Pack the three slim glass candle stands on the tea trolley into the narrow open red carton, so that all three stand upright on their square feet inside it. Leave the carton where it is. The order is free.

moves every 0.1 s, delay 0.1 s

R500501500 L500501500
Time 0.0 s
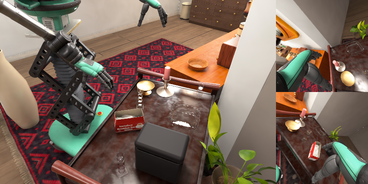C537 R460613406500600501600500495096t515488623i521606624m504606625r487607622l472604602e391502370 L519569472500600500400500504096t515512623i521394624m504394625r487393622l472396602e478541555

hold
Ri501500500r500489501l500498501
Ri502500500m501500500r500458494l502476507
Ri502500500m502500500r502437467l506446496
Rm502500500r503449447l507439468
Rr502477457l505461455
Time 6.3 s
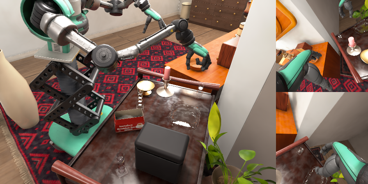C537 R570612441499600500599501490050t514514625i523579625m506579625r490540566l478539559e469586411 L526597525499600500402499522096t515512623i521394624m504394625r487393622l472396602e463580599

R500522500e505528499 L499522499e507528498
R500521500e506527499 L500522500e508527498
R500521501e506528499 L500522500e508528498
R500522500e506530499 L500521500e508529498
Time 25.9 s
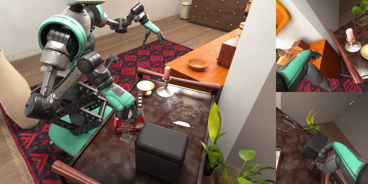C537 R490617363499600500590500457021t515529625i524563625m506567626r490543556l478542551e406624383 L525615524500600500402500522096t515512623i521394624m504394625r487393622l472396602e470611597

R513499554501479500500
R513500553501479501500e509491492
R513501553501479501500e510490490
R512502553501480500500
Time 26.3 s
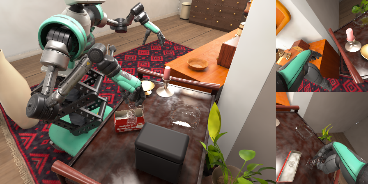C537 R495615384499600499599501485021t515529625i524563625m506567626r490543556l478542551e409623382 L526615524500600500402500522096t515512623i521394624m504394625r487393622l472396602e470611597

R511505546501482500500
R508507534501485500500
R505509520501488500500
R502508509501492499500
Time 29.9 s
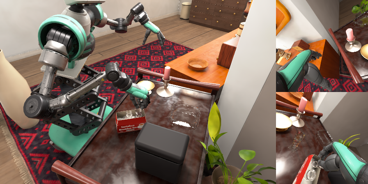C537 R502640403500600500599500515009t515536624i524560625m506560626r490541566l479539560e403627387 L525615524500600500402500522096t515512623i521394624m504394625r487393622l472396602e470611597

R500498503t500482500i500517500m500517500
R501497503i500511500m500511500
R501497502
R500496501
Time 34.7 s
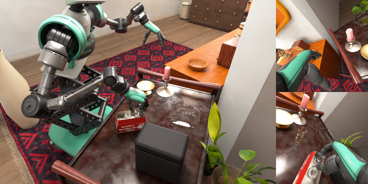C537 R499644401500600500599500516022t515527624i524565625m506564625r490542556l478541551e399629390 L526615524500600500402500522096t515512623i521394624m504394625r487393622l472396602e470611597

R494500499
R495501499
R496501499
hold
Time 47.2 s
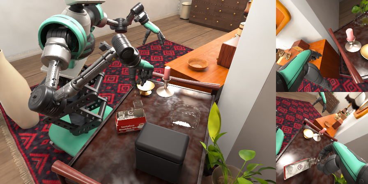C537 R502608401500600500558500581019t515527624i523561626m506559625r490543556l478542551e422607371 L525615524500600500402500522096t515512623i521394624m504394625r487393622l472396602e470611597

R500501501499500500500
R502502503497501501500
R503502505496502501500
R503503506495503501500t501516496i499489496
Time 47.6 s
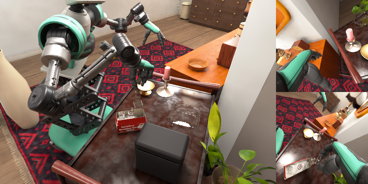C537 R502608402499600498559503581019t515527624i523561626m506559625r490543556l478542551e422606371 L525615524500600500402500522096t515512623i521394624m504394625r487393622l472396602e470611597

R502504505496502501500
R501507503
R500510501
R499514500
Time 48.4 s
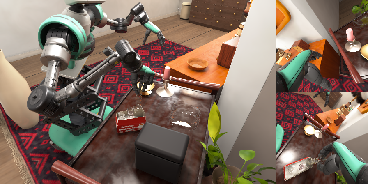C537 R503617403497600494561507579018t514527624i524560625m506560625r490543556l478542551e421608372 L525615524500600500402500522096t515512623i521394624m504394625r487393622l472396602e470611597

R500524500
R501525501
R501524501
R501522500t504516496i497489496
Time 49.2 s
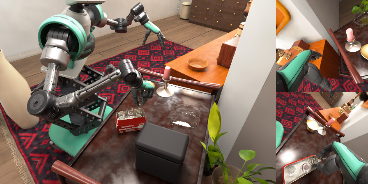C537 R503634403497600493561507579018t515526624i523560625m506559625r490543556l478542551e416616376 L525615524500600500402500522096t515512623i521394624m504394625r487393622l472396602e470611597

hold
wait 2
R500501500
R500502498
R501504498
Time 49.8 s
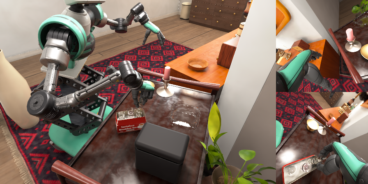C537 R503635403497600493561507579018t515526624i523560625m506559625r490543556l478542551e416616376 L525615524500600500402500522096t515512623i521394624m504394625r487393622l472396602e470611597

R500505498
R500506500
R500506500
R500507500
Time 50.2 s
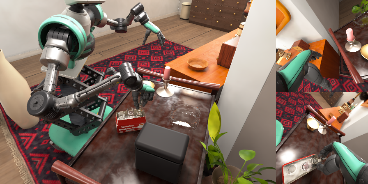C537 R504637402497600493561507579018t515526624i523560625m506559625r490543556l478542551e416617376 L526615524500600500402500522096t515512623i521394624m504394625r487393622l472396602e470611597

R499500500t501516496m500496498
hold
hold
hold
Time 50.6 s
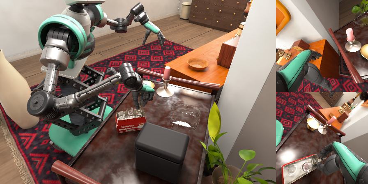C537 R504637403497600493561507579018t515527624i523560625m506559625r490543556l478542551e416617376 L525615524500600500402500522096t515512623i521394624m504394625r487393622l472396602e470611597

hold
hold
R500501500t502511498i499492498m500497499
R500502500t500503499i500498499m500499499
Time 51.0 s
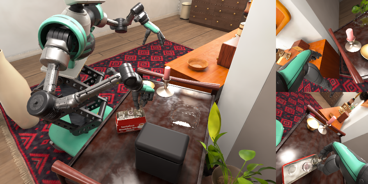C537 R504637403497600493561507579018t514527624i523560625m506559625r490543556l478542551e416617376 L525615524500600500402500522096t515512623i521394624m504394625r487393622l472396602e470611597

Rt500499500i500501500m500501500
Rt500499500m500501500
Rt500499500i499502500m500502500
Rt500498500i500502500m500503500
Rt500494500i500509500m500509500r500499502l500499501
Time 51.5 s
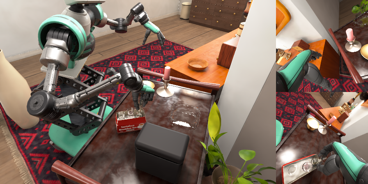C537 R504637403497600493561507579022t514525624i523562626m506561625r490543556l478542551e416617376 L525615524500600500402500522096t515512623i521394624m504394625r487393622l472396602e470611597

Rt501490500i500513500m500517500r500499504l500498503
Rt501493500m500513500r500498507l501498506
Rt501498500i500506500m500507500r500499506l500499504
Rm499500500
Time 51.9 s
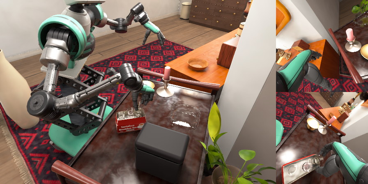C537 R504637403497600493561507579044t515516624i523574626m507576625r490541560l478540554e416617376 L525615524500600500402500522096t515512623i521394624m504394625r487393622l472396602e470611597

Rm500499500r500500502l500500502
Rt500501500m500499500r500500502
Rr500500502
Rr500500502l501500501
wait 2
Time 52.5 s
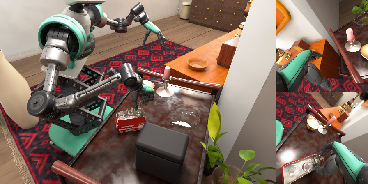C537 R504637403497600493561507579043t515518624i523576626m506576625r490540566l479540559e416617376 L525615524500600500402500522096t515512623i521394624m504394625r487393622l472396602e470611597

Rl500499501
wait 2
R500497500
R500492500
R500482500
R499474500t500497500i500503500m500503500
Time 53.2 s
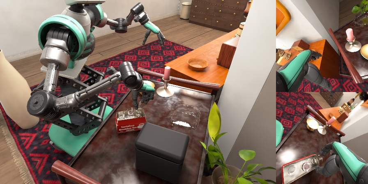C537 R504635403497600493561507579043t515518624i523576626m506576625r490540566l479539560e416616376 L525615524500600500402500522096t515512623i521394624m504394625r487393622l472396602e470611597

R498465500501500499500t500492500i500508500m500508500
R496462500502500499500t500487500i500513500m500513500
R492463501503500499500
R486468502503500499500
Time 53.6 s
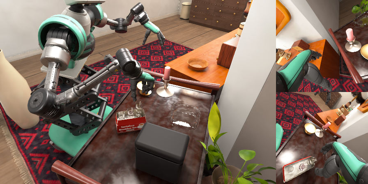C537 R503621403499600495561505579063t515508624i523586626m506586625r490540566l479539560e419612374 L525615524500600500402500522096t515512623i521394624m504394625r487393622l472396602e470611597

R480478504503500499500
R477487505503500499500
R480494504
R486497502
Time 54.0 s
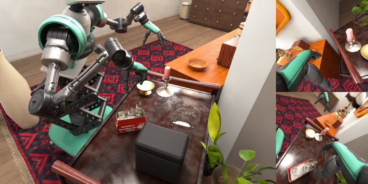C537 R495612404501600499561500579070t515505624i523589626m506589625r490540566l479539560e418614375 L525615524500600500402500522096t515512623i521394624m504394625r487393622l472396602e470611597

R493499501501500501500
hold
hold
hold
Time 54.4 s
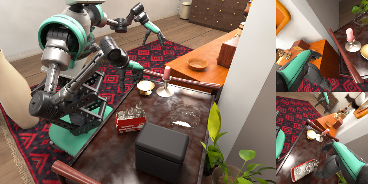C537 R492611405500600500561500579070t515505624i523589626m506589625r490540566l479539560e417616376 L525615524500600500402500522096t515512623i521394624m504394625r487393622l472396602e470611597

hold
hold
hold
hold
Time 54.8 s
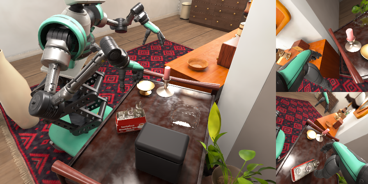C537 R492611405500600500561500579070t515505624i523589626m506589625r490540566l479539560e417616376 L525615524500600500402500522096t515512623i521394624m504394625r487393622l472396602e470611597

hold
hold
hold
hold
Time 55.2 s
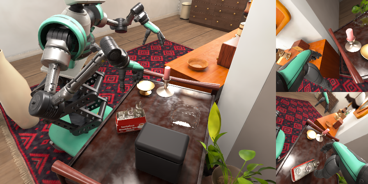C537 R492611405500600500561500579070t515505624i523589626m506589625r490540566l479539560e417616376 L525615524500600500402500522096t515512623i521394624m504394625r487393622l472396602e470611597

done
